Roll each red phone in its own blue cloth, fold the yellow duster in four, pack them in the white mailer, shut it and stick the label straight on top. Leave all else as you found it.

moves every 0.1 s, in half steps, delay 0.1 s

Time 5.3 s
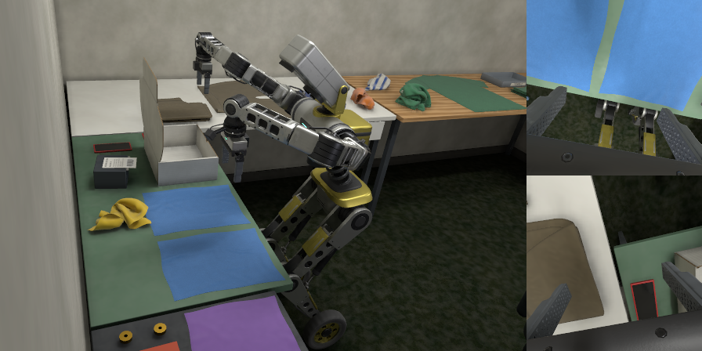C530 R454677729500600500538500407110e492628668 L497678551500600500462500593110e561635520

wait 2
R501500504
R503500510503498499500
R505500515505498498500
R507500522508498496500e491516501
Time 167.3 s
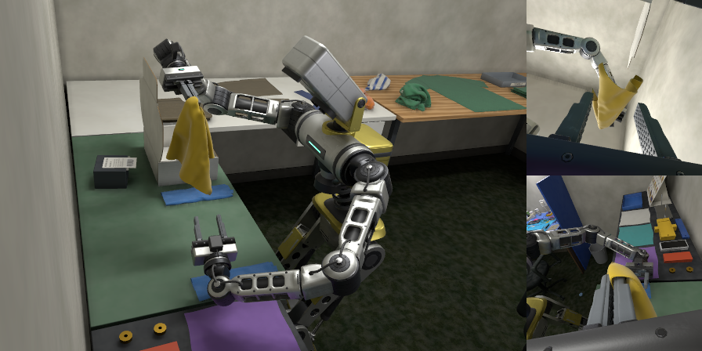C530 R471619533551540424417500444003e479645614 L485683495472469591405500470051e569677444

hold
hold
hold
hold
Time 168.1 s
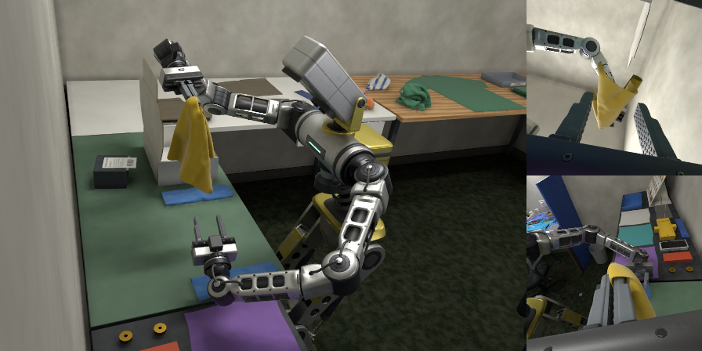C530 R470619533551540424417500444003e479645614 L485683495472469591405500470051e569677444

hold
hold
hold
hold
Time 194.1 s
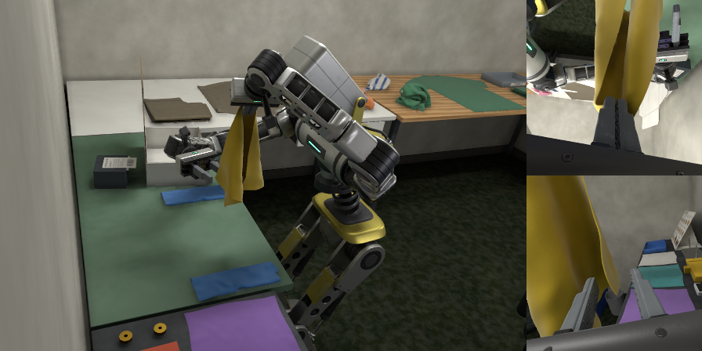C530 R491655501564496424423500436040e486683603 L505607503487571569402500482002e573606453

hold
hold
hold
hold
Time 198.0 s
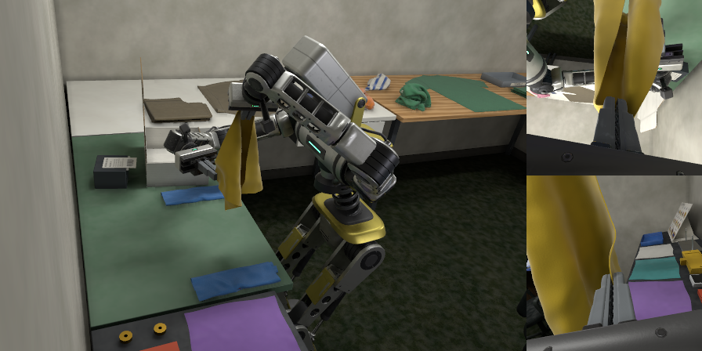C530 R489655504563504422422501437002e485680607 L504611502487572568402500481002e572607452

R478502545526510518500 L486544480492494497500
R476502549527510518500 L486546480492494499500
R474502548527508518500 L485548482492494499500
R474502550527508518500 L485548482491494497500
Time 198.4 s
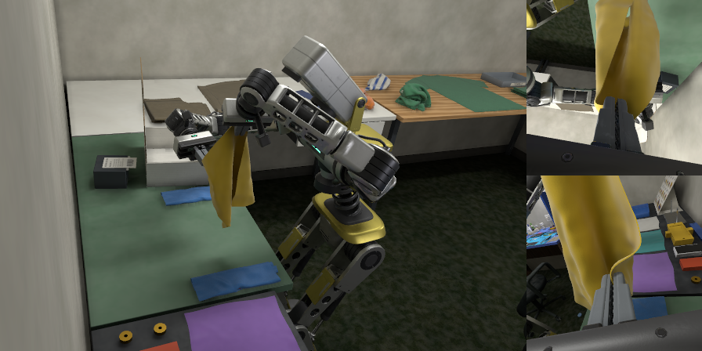C530 R485656514555527421418501443002e482671617 L501621498485576563403500477002e573609450

R474502550527510520500 L483548481491494497500e499506496
R472502549527510520500 L482550485492494499500e499504497
R471502547530508517500 L479550488492494499500
R469502544530508517500 L474552495491494497500
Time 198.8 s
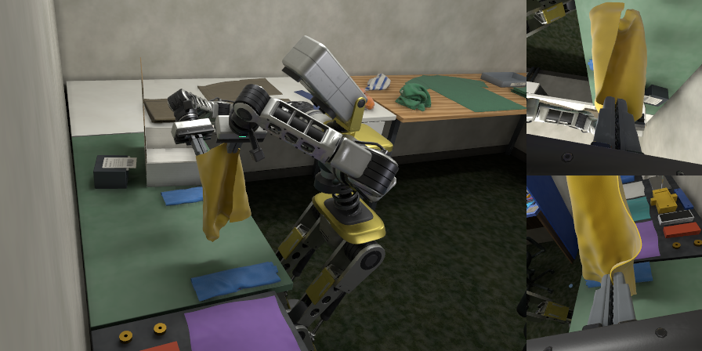C530 R479656525544550426414500449002e481661625 L497632495484580557404500472002e573611449

R467502544528508516500 L472552501491494497500
R466504543529508515500 L468552506492494497500
R466504543531510515500 L468554506492492497500
R466504543531508515500 L468554508492492497500
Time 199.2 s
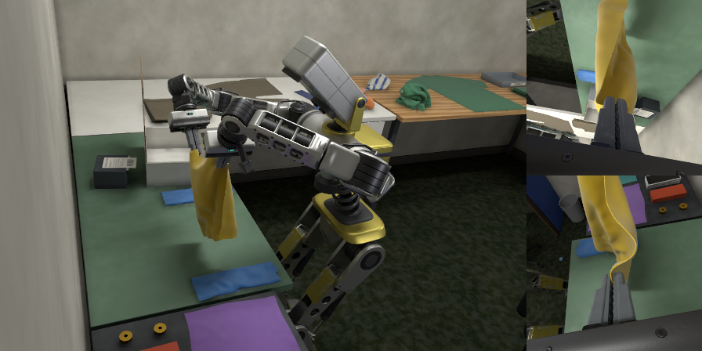C530 R471657535533570437411501455002e480652628 L491643495483584551405501468002e569613450

R466502543529508515500 L469552508492494499500
R468500537525508513500 L470548506492494499500e476500513
R474500531521508512500 L475540506494494498500e481498512
R483500524516504508500 L483526505496496499500
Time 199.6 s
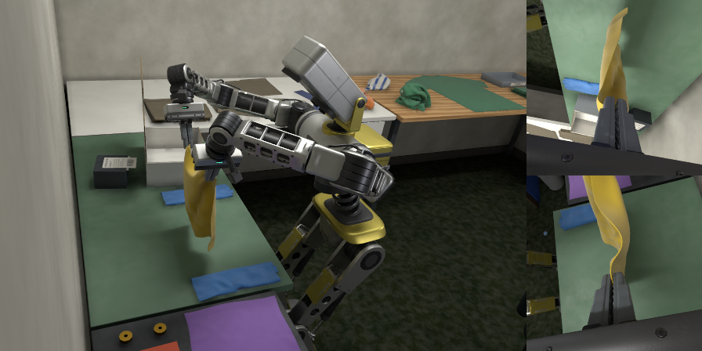C530 R464657544521584451408500461002e481645628 L484654497482587545407500464002e563614452

R488500515511502504500 L491516501496498499500
R494502506506502502500 L496508501
hold
L500500500
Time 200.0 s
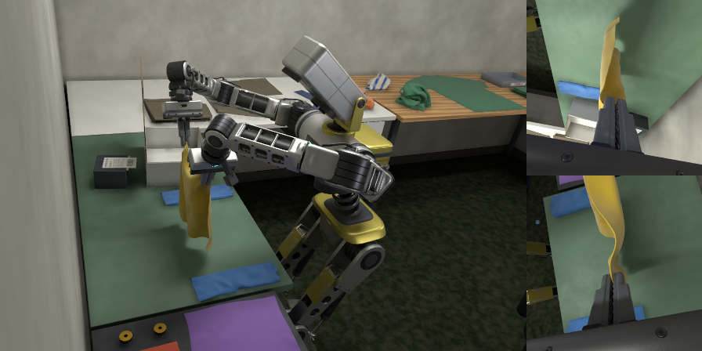C530 R462657546518588457407500463002e481643627 L482657497483588543407500463002e561614453

hold
hold
hold
hold
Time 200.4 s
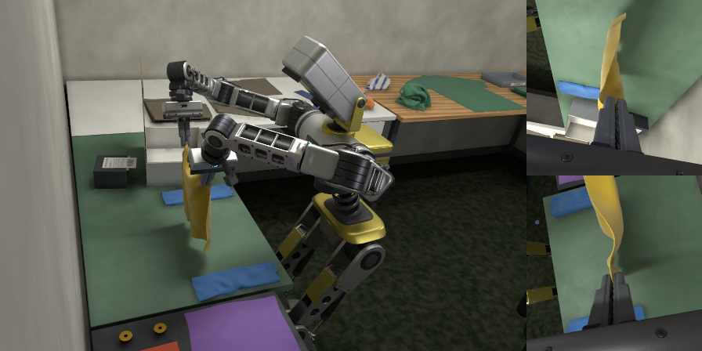C530 R462657546518588457407500463002e481643627 L482657497483588543407500463002e561614453

hold
hold
hold
hold
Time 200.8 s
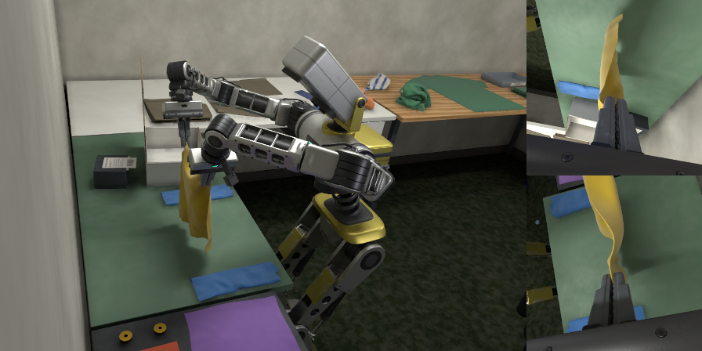C530 R462657546518588457407500463002e481643627 L482657497483588543407500463002e561614453

hold
hold
hold
hold
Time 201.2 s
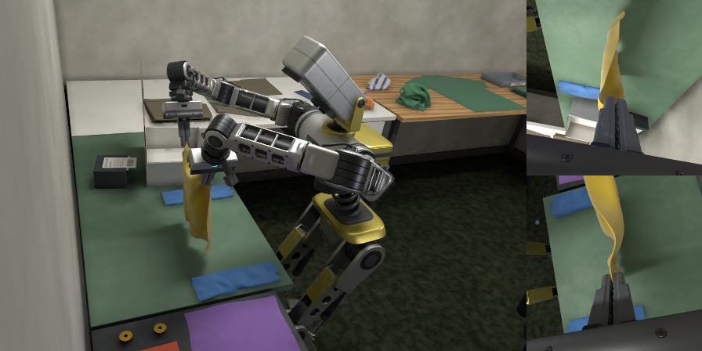C530 R462657546518588457407500463002e481643627 L482657497483588543407500463002e561614453

hold
hold
hold
hold
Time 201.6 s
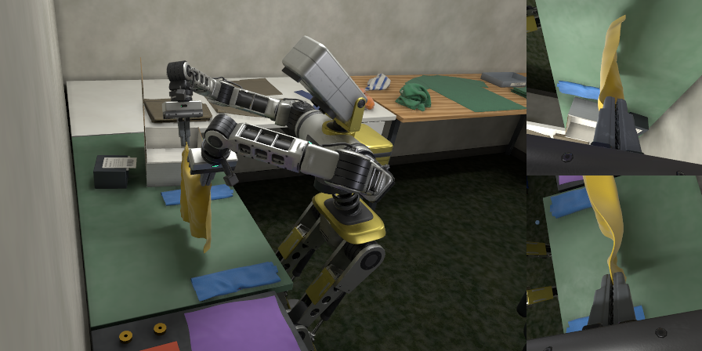C530 R462657546518588457407500463002e481643627 L482657497483588543407500463002e561614453

hold
hold
hold
hold
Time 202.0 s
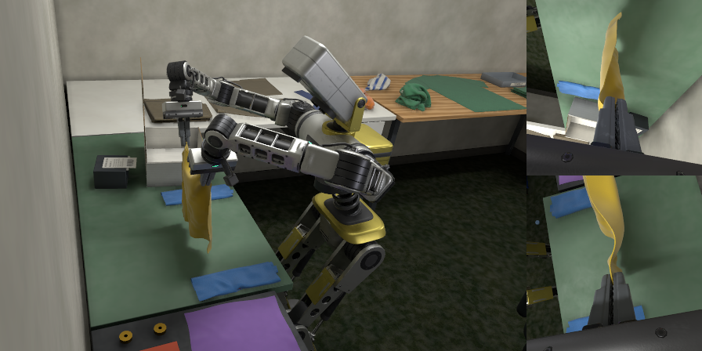C530 R462657546518588457407500463002e481643627 L482657497483588543407500463002e561614453

hold
hold
hold
hold
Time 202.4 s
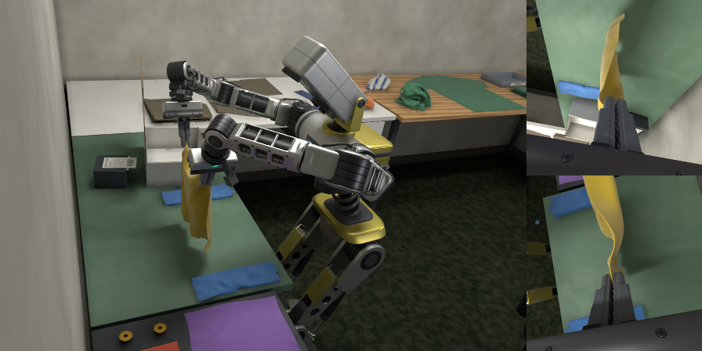C530 R462657546518588457407500463002e481643627 L482657497483588543407500463002e561614453

hold
R498502499502500501500 L496502499498500499500
R494504498506500502500 L495506496492500497500
R488510498511500504500 L492510493485498495500
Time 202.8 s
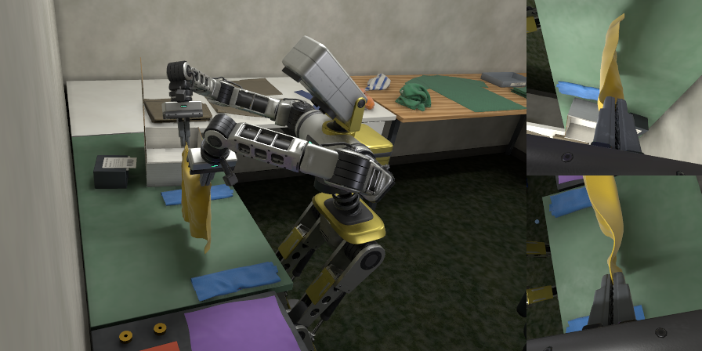C530 R462658546517589458407500462002e481643627 L482658497483589542407500463002e560614453

R484514498514500507500 L486514491479498493500
R480516497518500509500 L483518490474500489500
R478518496522500510500 L481520489471500487500
R478524496522500510500 L481522487472500490500
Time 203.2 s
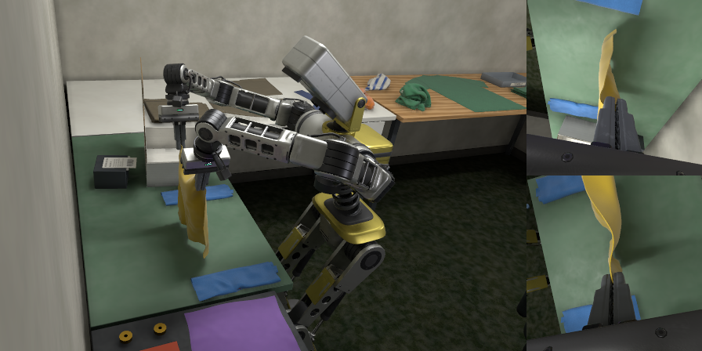C530 R458661546513594469407500462002e480640622 L479661495489596527407500462002e555612459

R481526500520500509500 L485524488474500491500
R491528501517502506500 L494530494478500490500
R501534504511502504500 L503534499485500495500
R513538507505500504500 L513538505492500497500
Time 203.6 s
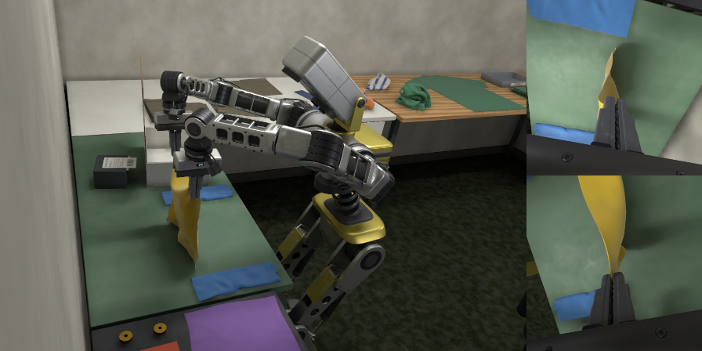C530 R455667546508598482407500463002e479639616 L476667493497600509407500462002e548611467

R522540510 L524538509496500499500e509496493
R531538513 L531538513e515494488
R535536515501500498500 L533536514e518496485
R537536515 L537536515
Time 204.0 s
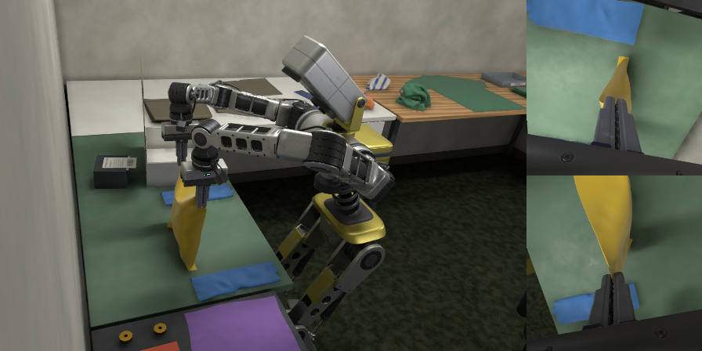C530 R460675548506598484407499463002e479643621 L482675495497600506407500463002e549610466

R537536515 L537534515
R539534516 L539532516
R539532516e506510530 L539534516
R539534516 L539534516
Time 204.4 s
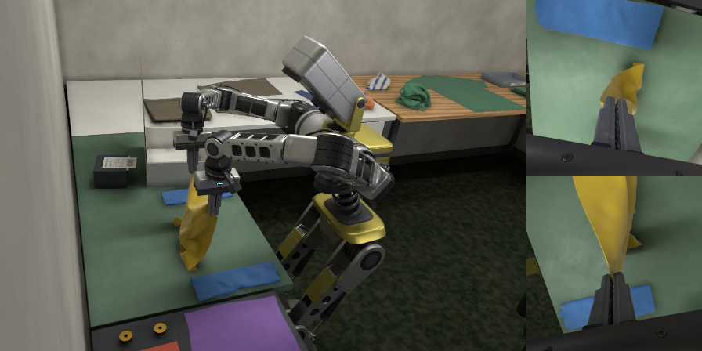C530 R469683551506598484407500462002e480647627 L490683498497600506407500462002e553610462

R537534515 L539534516
R539532516 L539532516
R539532516 L539532516
R539534516 L539532516
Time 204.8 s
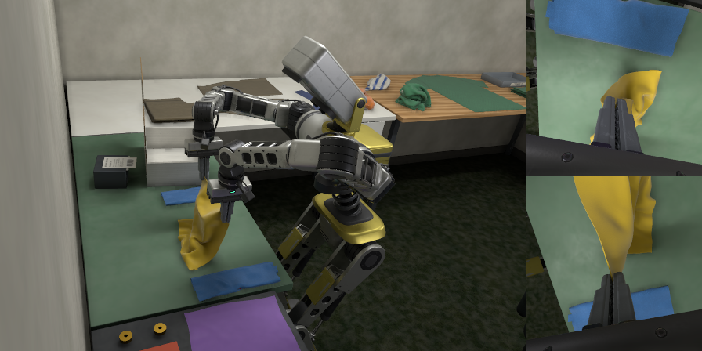C530 R477690555506598484407500462002e482650633 L499690502497600506407500462002e555610460

R539534516 L539534516
R539532516 L539534516e503514486
R539532516 L539532516e501516485
R539532516 L539532516e500508494
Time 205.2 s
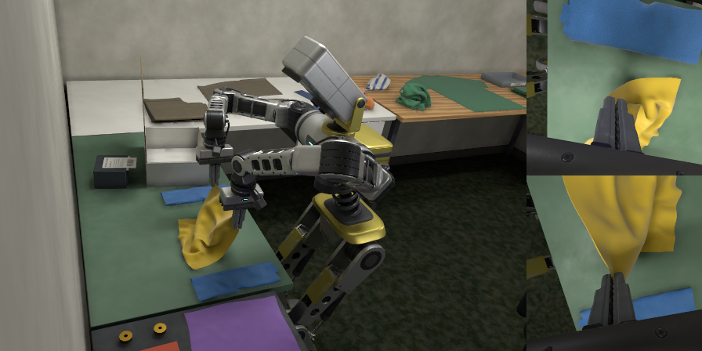C530 R486698558507598484407500462002e484653638 L507698505497600506407500462002e557611458

R539532516 L539530516
R533528514 L535528515e498510493
R528522512 L528522512e496520486
R520516509 L519516507
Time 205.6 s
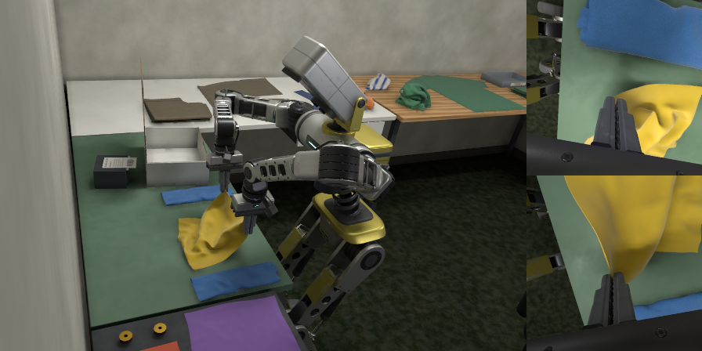C530 R494704561507598484407500462002e485656642 L515704509497600506407500463002e556613457

R513510505 L513510505
R506506502 L506506502
hold
L500500500
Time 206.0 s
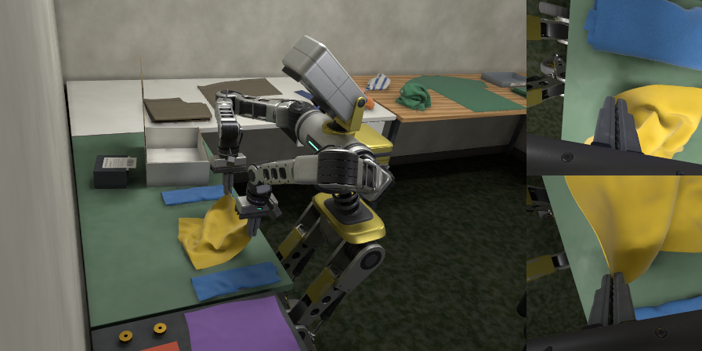C530 R496706562507598484407500462002e486657643 L517706509497600506407500462002e556615455

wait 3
R501496503 L503496499
R502490505 L506492496
R504482508 L509484493
R505476510 L512476489
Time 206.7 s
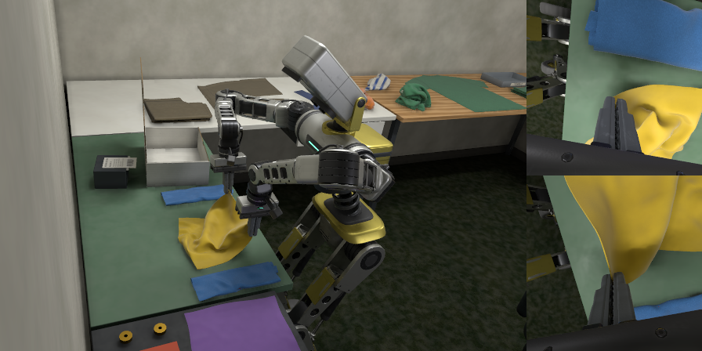C530 R496705563507598484407500462002e486657643 L518705509497600506407500462002e557615455

R509470512 L517470489
R512466513 L522466493
R518466515 L524464498
R522464514 L527464503
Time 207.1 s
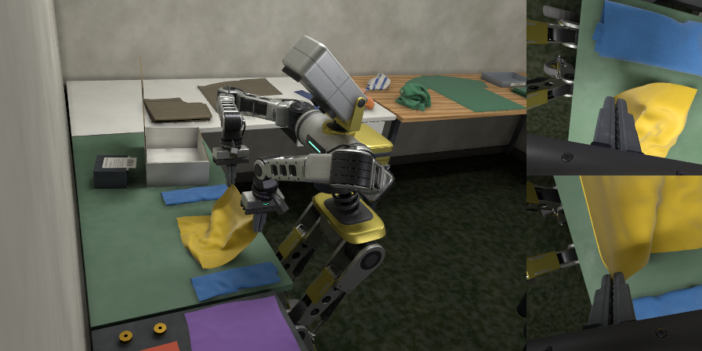C530 R498699565507598484407500462002e487654645 L522699507497600506407500462002e563613452

R525468513 L527466508
R528472512 L530472511
R528482512 L528482510
R526494511 L526494509
